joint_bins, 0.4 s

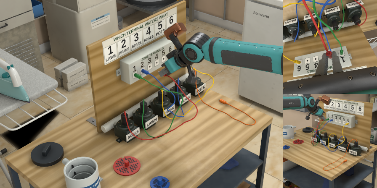R joints 3 -12 110 -7 37 11, 685 -48 262, 70 -11 -71, 17 99 1, 13. Camera -120 1182 1144, 50 -67 -55, -82 -57 -5

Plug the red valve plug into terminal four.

152 145 119 159 119 85 0
